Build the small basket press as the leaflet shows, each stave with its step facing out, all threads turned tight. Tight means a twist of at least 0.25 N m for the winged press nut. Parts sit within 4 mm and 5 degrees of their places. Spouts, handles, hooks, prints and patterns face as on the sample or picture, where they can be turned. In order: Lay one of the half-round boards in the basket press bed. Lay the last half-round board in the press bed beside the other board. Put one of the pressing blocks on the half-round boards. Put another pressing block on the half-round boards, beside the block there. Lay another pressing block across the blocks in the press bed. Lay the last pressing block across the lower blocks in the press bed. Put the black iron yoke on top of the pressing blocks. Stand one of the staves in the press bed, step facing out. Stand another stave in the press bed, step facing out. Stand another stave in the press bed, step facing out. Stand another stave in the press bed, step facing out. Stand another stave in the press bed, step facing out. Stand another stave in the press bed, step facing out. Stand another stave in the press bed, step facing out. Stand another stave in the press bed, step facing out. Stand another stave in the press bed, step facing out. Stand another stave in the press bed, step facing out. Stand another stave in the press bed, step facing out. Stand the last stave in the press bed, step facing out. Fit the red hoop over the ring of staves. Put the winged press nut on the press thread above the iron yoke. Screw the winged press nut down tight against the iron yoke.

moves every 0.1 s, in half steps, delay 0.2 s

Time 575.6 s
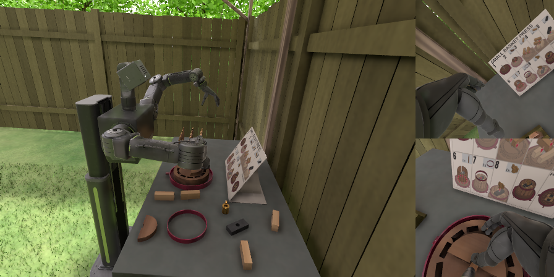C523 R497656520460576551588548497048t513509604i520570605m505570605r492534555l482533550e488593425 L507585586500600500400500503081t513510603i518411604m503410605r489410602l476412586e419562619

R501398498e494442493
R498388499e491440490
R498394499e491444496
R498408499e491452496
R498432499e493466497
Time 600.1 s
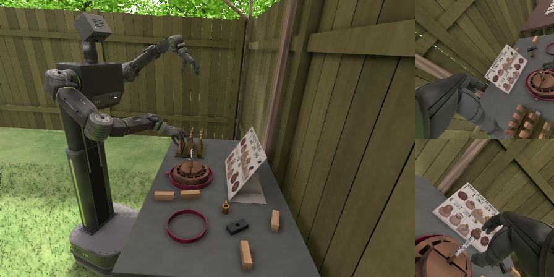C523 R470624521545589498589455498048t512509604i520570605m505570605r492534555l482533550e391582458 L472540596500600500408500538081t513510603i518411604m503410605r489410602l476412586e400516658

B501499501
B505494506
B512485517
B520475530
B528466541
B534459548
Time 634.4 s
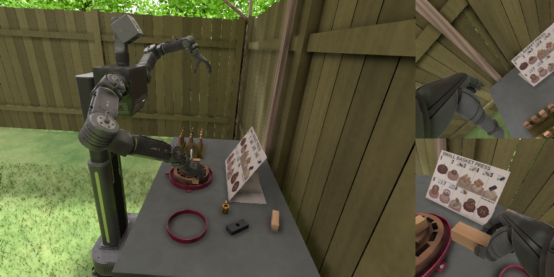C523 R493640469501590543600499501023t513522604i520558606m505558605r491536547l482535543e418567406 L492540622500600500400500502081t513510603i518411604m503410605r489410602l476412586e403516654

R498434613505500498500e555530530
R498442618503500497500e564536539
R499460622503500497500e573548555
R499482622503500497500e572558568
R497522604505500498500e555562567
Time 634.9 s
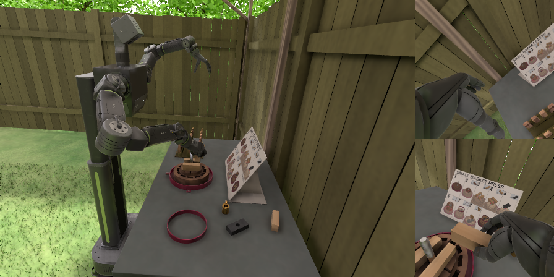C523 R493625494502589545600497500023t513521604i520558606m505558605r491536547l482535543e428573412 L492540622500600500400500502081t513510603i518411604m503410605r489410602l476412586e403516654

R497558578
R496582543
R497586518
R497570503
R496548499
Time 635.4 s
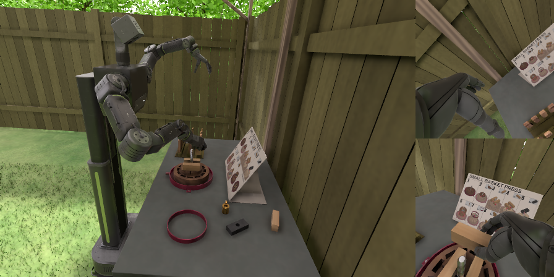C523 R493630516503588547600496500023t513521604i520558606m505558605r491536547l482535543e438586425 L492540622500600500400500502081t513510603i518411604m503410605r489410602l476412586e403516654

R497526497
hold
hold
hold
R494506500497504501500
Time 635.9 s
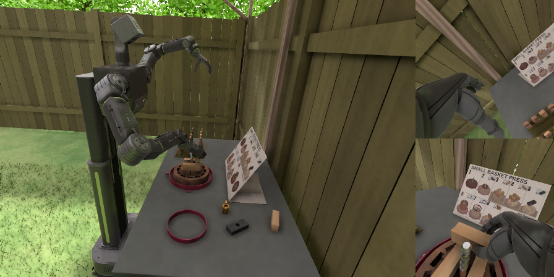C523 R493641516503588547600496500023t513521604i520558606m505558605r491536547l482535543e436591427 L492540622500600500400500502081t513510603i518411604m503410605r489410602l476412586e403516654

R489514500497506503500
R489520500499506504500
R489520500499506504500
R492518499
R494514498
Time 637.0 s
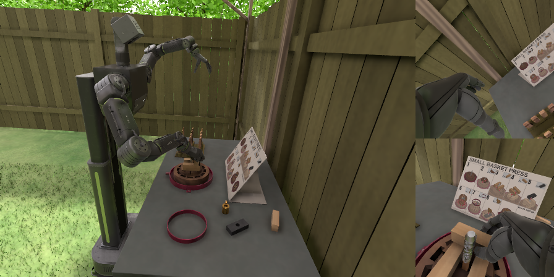C523 R491646516503589545600498496023t513521604i520558606m505558605r491536547l482535543e435594429 L492540622500600500400500502081t513510603i518411604m503410605r489410602l476412586e403516654

R498496499t500501500i500499500m500499500
Rt500499500i500501500m500501500
R498494499t500499500i500502500m500502500
Rt500498500i500503500m500503500
R499494497t500498500i500503500m500503500
R499490497t500497500i500504500m500503500
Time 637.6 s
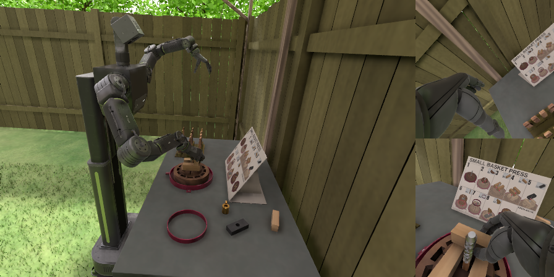C523 R491646516503589545600498496027t512519604i520559606m505559605r491536547l482535543e435594429 L492540622500600500400500502081t513510603i518411604m503410605r489410602l476412586e403516654

R499482497t500497500m500503500r500499504l500498502
R496470499r500499503l501498503e511484494
R496460499r500498506l500498505
R496444499r500500503l500500503
R498430499r500501503l500500502
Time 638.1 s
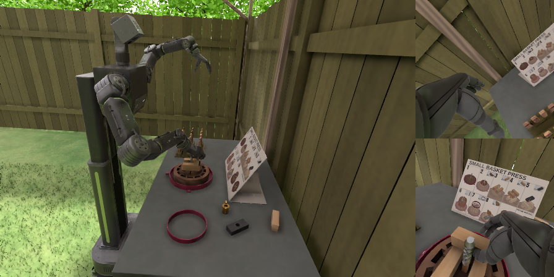C523 R491642516503589545600498496035t512516604i520563606m505563605r491535550l482533545e436593429 L492540622500600500400500502081t513510603i518411604m503410605r489410602l476412586e403516654

R498424499r500500502l501500501
R498428499r500500502l501500502
R498444499
R498464499r500500501
R498480499r500499501l500500501
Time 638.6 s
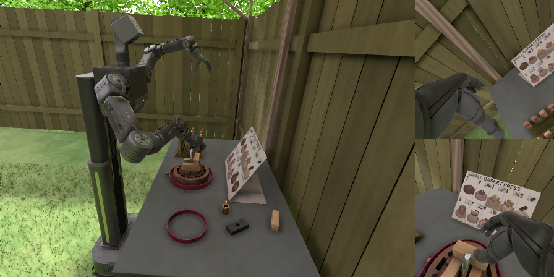C523 R491627516503589545600498496035t512516604i520563606m505564605r491535554l482533549e439588426 L492540622500600500400500502081t513510603i518411604m503410605r489410602l476412586e403516654

hold
hold
hold
hold
B504495500
B512486500
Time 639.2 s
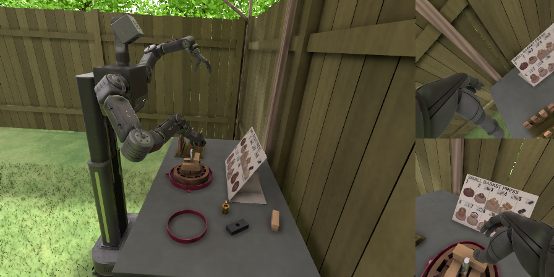C523 R491624516503589545600498496035t512516604i520563606m505564605r491534555l482533550e440586426 L492540622500600500400500502081t513510603i518411604m503410605r489410602l476412586e403516654

B521476500
B528468499
B534461499
B539456499
B541453499
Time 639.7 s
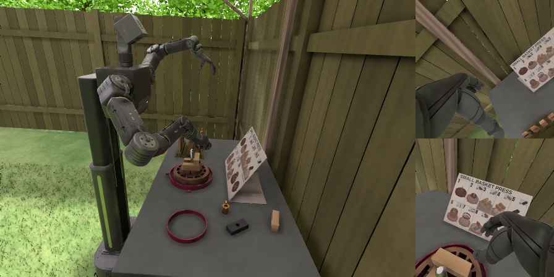C523 R500624505504589545600498496035t512516604i520563606m505564605r491534555l482533550e447586416 L501540610500600500400500503081t513510603i518411604m503410605r489410602l476412586e411515644

B541453499
B539455499
B536459499
B530465499
B524473499
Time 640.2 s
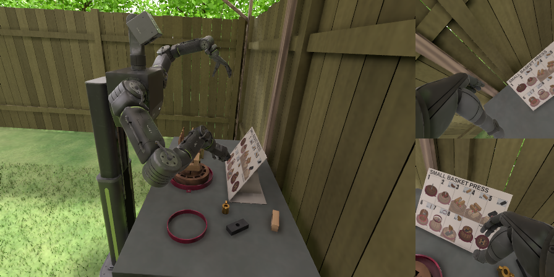C523 R522624478503589545600499495035t512516604i520563606m505564605r491534555l482533550e468586390 L524540583500600500400500503081t513510603i518411604m503410605r489410602l476412586e433516619

B516481499
B508491500
hold
hold
hold
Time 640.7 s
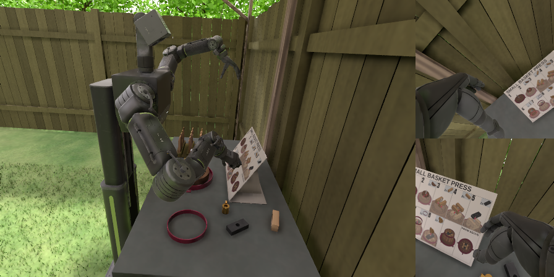C523 R531624466503589545600499495035t512516604i520563606m505564605r491534555l482533550e479586377 L533540571500600500400500503081t513510603i518411604m503410605r489410602l476412586e444517605

hold
hold
hold
hold
hold
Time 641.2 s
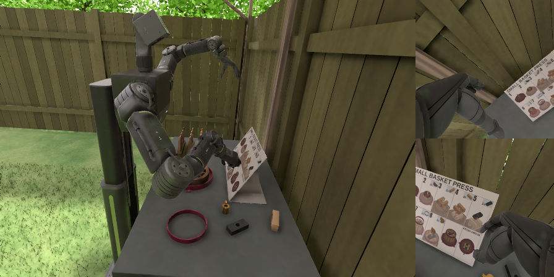C523 R531624467503589545600498495035t512516604i520563606m505564605r491534555l482533550e479586377 L533540573500600500400500503081t513510603i518411604m503410605r489410602l476412586e444516605

hold
hold
hold
R511500489500502500500t500498500i500501500m500501500
R523498479500504500500t500494500i500505500m500505500
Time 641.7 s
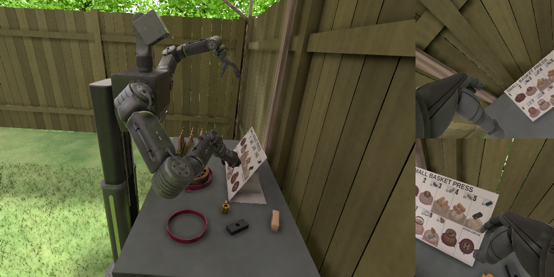C523 R531624467504589545600498495035t512516604i520563606m505564605r491534555l482533550e479586377 L533540573500600500400500503081t513510603i518411604m503410605r489410602l476412586e444516605

R545498462497508501500
R564498448496510500500
R582498436496512500500
R591504429496514500500
R594520426496514500500e513482499
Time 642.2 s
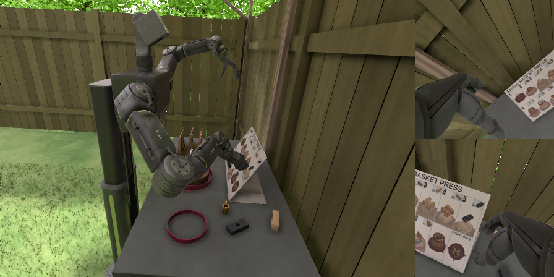C523 R540624460505590543600499491045t512510604i520568606m505568605r491534555l482533550e479584376 L533540573500600500400500503081t513510603i518411604m503410605r489410602l476412586e444516605

R591538429496514500500e516492509
R582562436496514500500e515506517
R572580443497512501500
R567592445496512500500
R565594446496512499500
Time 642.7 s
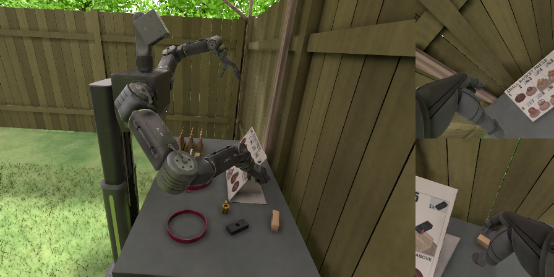C523 R561632445508591540598500481046t512510604i520568606m505569605r491534555l482533550e482581376 L533540573500600500400500503081t513510603i518411604m503410605r489410602l476412586e444516605

R564596448496512499500
R563594450496510500500
R556584456496510500500
R547572463497508501500
R533552472498506499500
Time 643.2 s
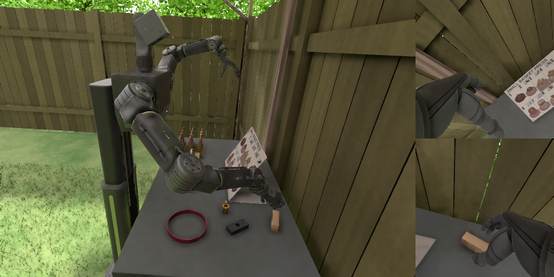C523 R576653434510592537596500473046t512510604i520568606m505569605r491534555l482533550e487587385 L533540573500600500400500503081t513510603i518411604m503410605r489410602l476412586e444516605

R521534480498504499500
R511516489
hold
hold
hold
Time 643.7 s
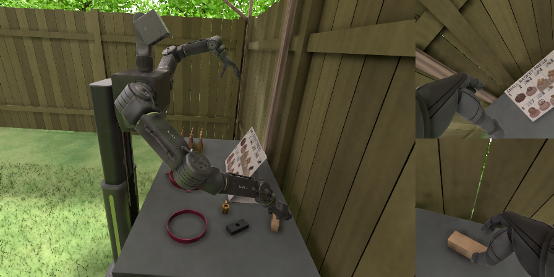C523 R582662429511593536595500470046t512510604i520568606m505569605r491534555l482533550e491590394 L533540573500600500400500503081t513510603i518411604m503410605r489410602l476412586e444516605

R495514502t500504500i500497500m500497500
R495528502499500497500t501503500i500499500m500499500
R495542502t501508500i500497500m500497500r500500499l500500499
R496544500t500504500i500496500m500496500r500500501l501500500
R496540500t500504500i500495500m500495500
R496530499t500503500i500494500m500495500r500500501
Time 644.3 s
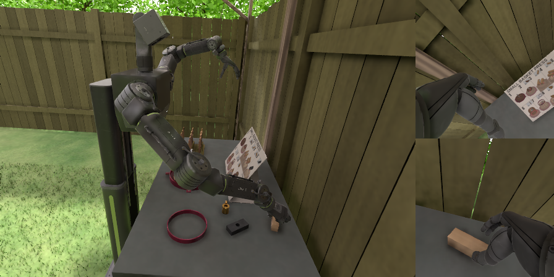C523 R582666429512593536595499470041t513513604i520567606m505567605r491534555l482533550e491592397 L533540573500600500400500503081t513510603i518411604m503410605r489410602l476412586e444516605

R496518499t500503500i500494500m500495500
Rt500503500i500494500m500495500
Rt500503500i500494500m500495500
Rt500503500i500493500m500495500
Rt500499500i500499500m500495500
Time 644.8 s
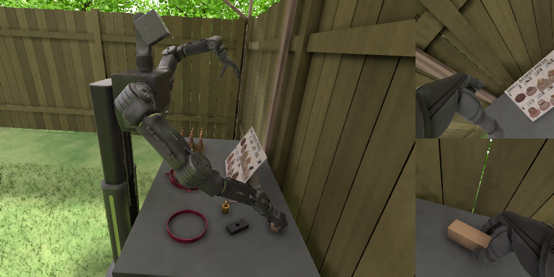C523 R582673429512593536595499469027t513519604i520559606m505559605r491534556l483533550e492594402 L533540573500600500400500503081t513510603i518411604m503410605r489410602l476412586e444516605

Rt500502500i500497499m500499500
Rt500508499i499496499m500498499r500500499l500500499
R498498499t501513497i499494498m500497498r500500497l500500498
R498486499t501514497i499493498m500496498e504490491
R498470499t501514497i499492498m500494498l501500498e503486477
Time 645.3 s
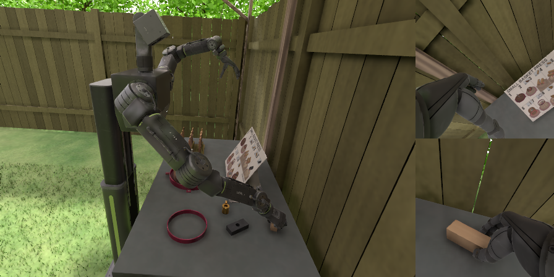C523 R582673429512593535595499469025t513518605i520555606m505556606r491534556l483533550e492594402 L533540573500600500400500503081t513510603i518411604m503410605r489410602l476412586e444516605

R498446499r500500498l501500498e497478460
R496424499r500500498
R496402499r500500498l500500498
R496392499
R498398499r500500498l500500498
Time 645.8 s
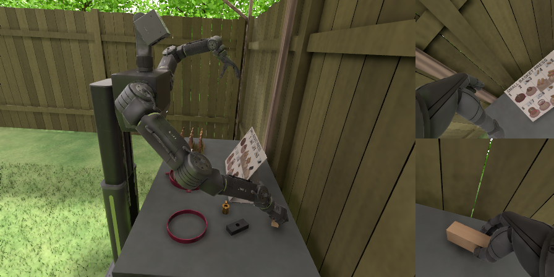C523 R582665429512593535595499469023t513519604i520555606m505556605r492534552l483533547e491591396 L533540573500600500400500503081t513510603i518411604m503410605r489410602l476412586e444516605

R497412501
R497436501
R498458499r500501498l500501499e504474484
R498476499e505484493
hold
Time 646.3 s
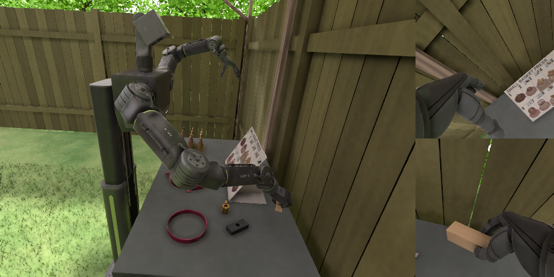C523 R582645429513593535595499469023t513519605i520555606m505556605r492534550l482533545e490584386 L533540573500600500400500503081t513510603i518411604m503410605r489410602l476412586e444516605

hold
Rr500501499l500501499
hold
hold
B495502500
B486505500
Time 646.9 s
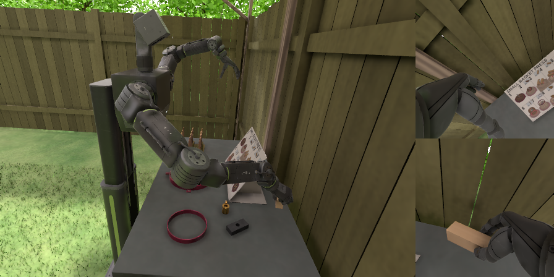C523 R582642429512593535595499469023t513519605i520555606m505556605r492535548l482535543e490582385 L533540573500600500400500503081t513510603i518411604m503410605r489410602l476412586e444516605

B475509500
B466513500
B458516500
B451519500
B445521501
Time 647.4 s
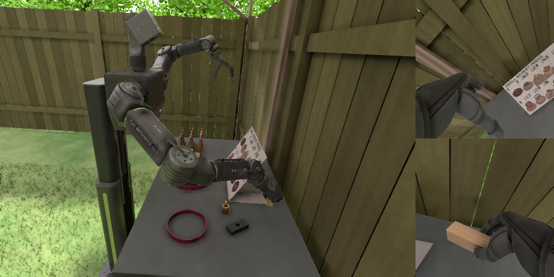C523 R570642434512593536595499469023t513519605i520555606m505556605r492535548l482535543e480582388 L521540577500600500400500503081t513510603i518411604m503410605r489410602l476412586e434517610

B441522501
B439523500
B438523500
B439523500
B442522500
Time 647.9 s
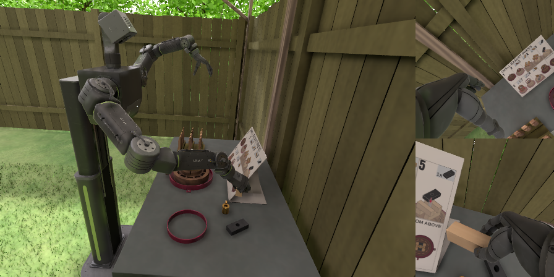C523 R539642447512593535595499470023t513519605i520555606m505556605r492535548l482535543e451582401 L490540590500600500400500503081t513510603i518411604m503410605r489410602l476412586e404516622

B446521500
Rt503514497r499501499 B451518501
B458515501
B467512500
B476509500
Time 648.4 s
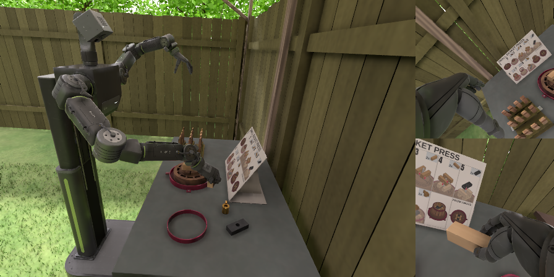C523 R510642460512593535595499470023t513519605i520555606m505556605r491536547l482535543e421582414 L460540603500600500400500503081t513510603i518411604m503410605r489410602l476412586e374516634

B486506500
hold
hold
hold
Rt500514497
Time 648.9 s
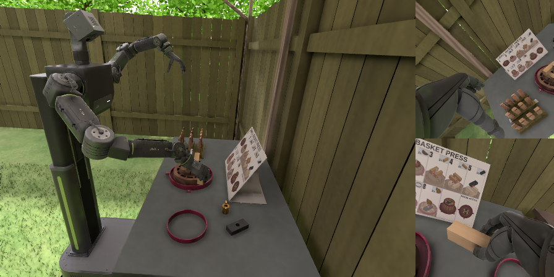C523 R501642463512593535595499470023t514519605i520555606m505555605r491536547l482535543e409582419 L451540607500600500400500503081t513510603i518411604m503410605r489410602l476412586e362516639

hold
hold
hold
hold
hold
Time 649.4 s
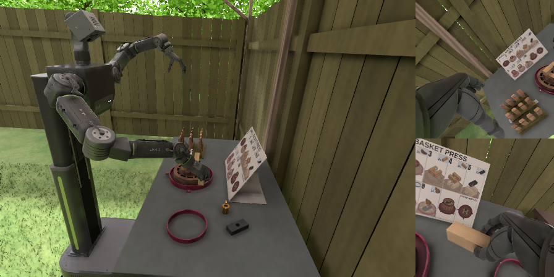C523 R501642463512593535595499470023t513519605i520555606m505555605r491536547l482535543e409582418 L451540606500600500400500503081t513510603i518411604m503410605r489410602l476412586e362516639

hold
hold
hold
R492490510500498500500
R486482525502496501500
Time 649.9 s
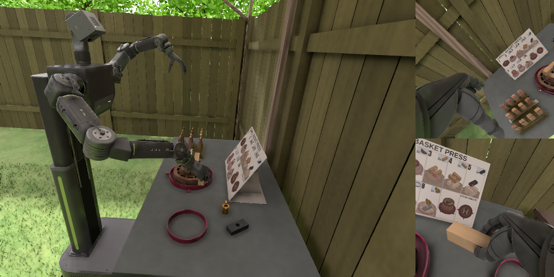C523 R501642463512593535595499470023t513519605i520555606m505555605r491536547l482535543e409582418 L451540606500600500400500503081t513510603i518411604m503410605r489410602l476412586e362516639

R476468544503494499500
R467458562503490499500
R457446580504488500500
R453440591504486500500
R449436596504484500500e511488504
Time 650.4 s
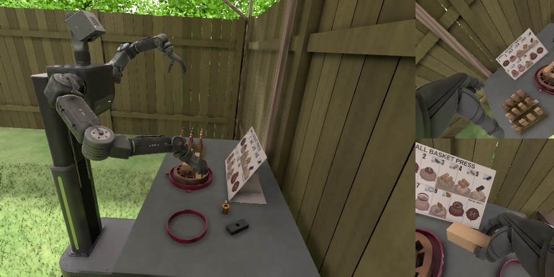C523 R497636472511592537597499474023t513519605i520555606m505555605r491536547l482535543e409581418 L451540606500600500400500503081t513510603i518411604m503410605r489410602l476412586e362516639

R448438598504484500500
R447448601506482500500
R445460605506482502500
R444478607506482502500
R445500605504484500500e521518545
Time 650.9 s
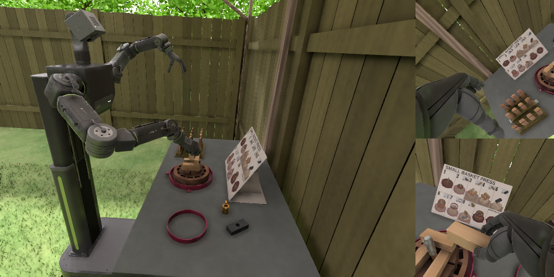C523 R486624494507591541599499485023t513519605i520555606m505555605r491536547l482535543e411580419 L451540606500600500400500503081t513510603i518411604m503410605r489410602l476412586e362516639

R454536587504486500500
R466564564504490500500
R480582535
R490580513
R496564500500498500500
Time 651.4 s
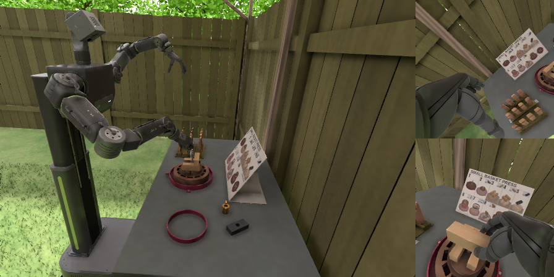C523 R476629514502590544600500496023t513519605i520555606m505555605r491536547l482535543e414585428 L451540607500600500400500503081t513510603i518411604m503410605r489410602l476412586e362516639

R497544497
R497522497500500500500
Rt502514497m500495499
hold
hold
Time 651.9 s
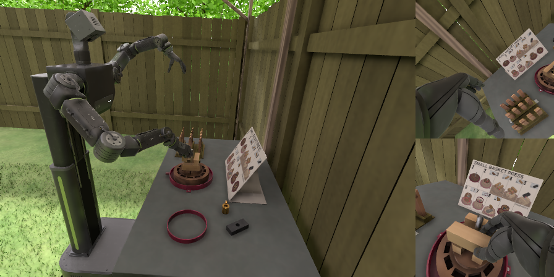C523 R475641515501590544600500497023t513519605i520555606m505555605r491536547l482535543e412591432 L451540607500600500400500503081t513510603i518411604m503410605r489410602l476412586e362516639

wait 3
R499498497
hold
hold
R501506496498500499500
R506516496
R508522497496500499500
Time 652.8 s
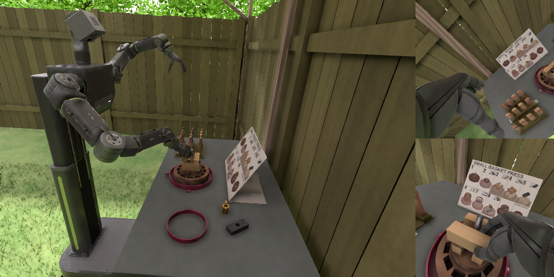C523 R475641515501590544600500497023t513519605i520555606m505556606r491536547l482535543e411592432 L451540607500600500400500503081t513510603i518411604m503410605r489410602l476412586e362516639

R507522499
R504518500
R501514498
hold
hold
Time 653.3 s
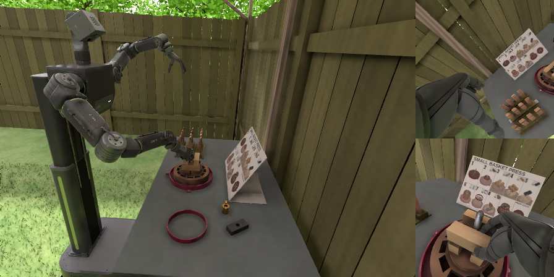C523 R477646514502591542600500497023t513519605i520555606m505556606r491536547l482535543e412593434 L451540607500600500400500503081t513510603i518411604m503410605r489410602l476412586e362516639

hold
Rt502510498i499494499m499496499
Rt501504499i500498499m500499499
R498496499t500499500i500501500m500501500
Rt500499500i500501500
R498494499t500498500i500502500m500502500
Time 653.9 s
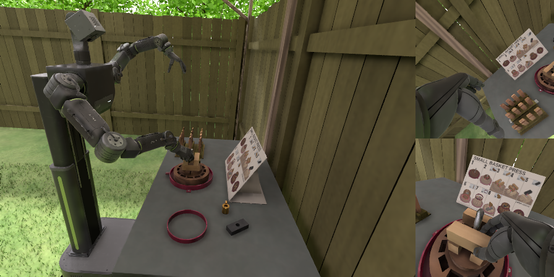C523 R477646514502591542600500497024t513519605i520556606m505556606r491536547l482535543e411593434 L451540607500600500400500503081t513510603i518411604m503410605r489410602l476412586e362516639

R499494497t500498500i500502500m500503500
R499488497t500495500i500507500m500507500r500499501l500500501e508490497
R497480497l500499503
R496470499t500499500r500498505
R498458499i500502499r500499503l501498504
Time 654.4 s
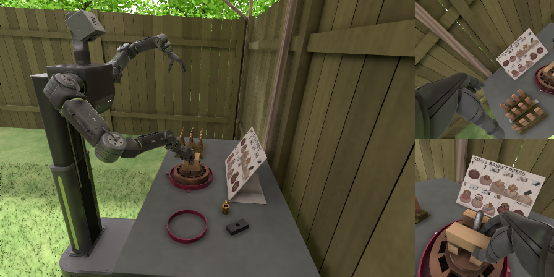C523 R477645514502591542600500497031t513516605i520559606m505560606r491536547l482535543e412593434 L451540607500600500400500503081t513510603i518411604m503410605r489410602l476412586e362516639

R498442499m500500499r500499506l500500503
R498430499
R498424499r500500504l500500501
R498428499l501500501e517466490
R498442499i500499500
